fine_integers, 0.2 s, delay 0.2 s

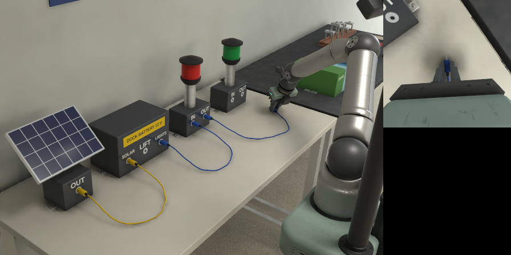R 506 -477 17, 39 -23 -89, -51 -86 0, 13. Camera -276 1196 900, 51 -71 -48, -80 -60 3
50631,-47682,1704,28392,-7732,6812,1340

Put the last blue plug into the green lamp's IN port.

51002,-47302,3985,29140,-5774,6973,2
